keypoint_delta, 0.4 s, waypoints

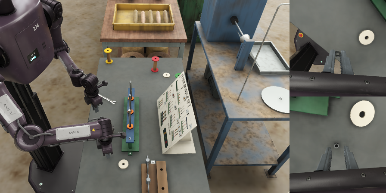R -171 1081 639, 0 100 0, 25 0 -97, 26. L -259 1007 875, 0 100 0, 64 -1 -77, 11. Base. Camera 1124, 1 72 70, 100 -2 0

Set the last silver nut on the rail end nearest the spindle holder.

R498501503500499500502499501 L468465565494500514502499491 B500500500
